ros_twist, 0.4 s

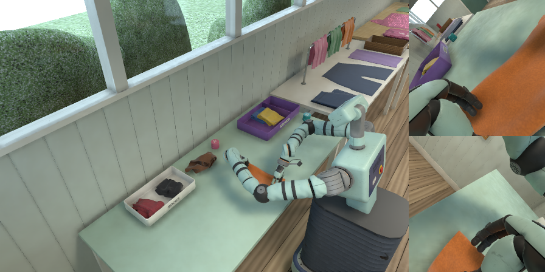R 377 174 38, 0 5 -100, 3 100 5, 41, tips 13 13 105, 18 66 105, 3 66 105. L 599 180 38, 0 -5 -100, 0 100 -5, 41, tips 12 -13 104, 18 -66 105, 4 -66 106. Base. Camera -123 1302 1267, 54 -60 -59, -76 -64 -5

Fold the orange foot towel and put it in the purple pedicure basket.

right_twist: {linear: {x: 0.002, y: 0.007, z: -0.050}, angular: {x: 0.00, y: 0.00, z: 0.00}}
right_gripper: {position: 0.040}
right_thumb: {thumb_x: 0.000, thumb_y: 0.000, thumb_z: 0.000}
right_index: {index_x: 0.000, index_y: 0.000, index_z: 0.000}
right_middle: {middle_x: 0.000, middle_y: 0.000, middle_z: 0.000}
left_twist: {linear: {x: 0.001, y: 0.006, z: -0.050}, angular: {x: 0.00, y: 0.00, z: 0.00}}
left_gripper: {position: 0.040}
left_thumb: {thumb_x: 0.000, thumb_y: 0.000, thumb_z: 0.000}
left_index: {index_x: 0.000, index_y: 0.000, index_z: 0.000}
left_middle: {middle_x: 0.000, middle_y: 0.000, middle_z: 0.000}
cmd_vel: {linear: {x: 0.000, y: 0.000}, angular: {z: 0.000}}
